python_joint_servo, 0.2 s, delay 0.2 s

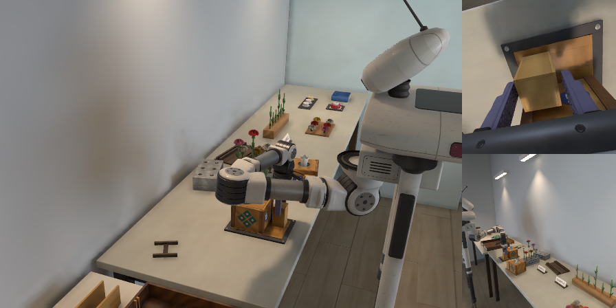R joints -32 96 91 137 87 85 76, 507 -195 876, 1 0 -100, 1 100 0, 58. Torso joints 611. Base. Camera 158 1266 1742, 32 -86 -40, -93 -35 2
arm.servo_j([-0.561, 1.672, 1.582, 2.391, 1.519, 1.492, 1.325])
arm.gripper.move(0.058)
torso.move(0.611)
base.move(0.000, 0.000, 0.000)

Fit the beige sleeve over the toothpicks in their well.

arm.servo_j([-0.570, 1.741, 1.408, 2.389, 1.340, 1.556, 1.322])
arm.gripper.move(0.098)
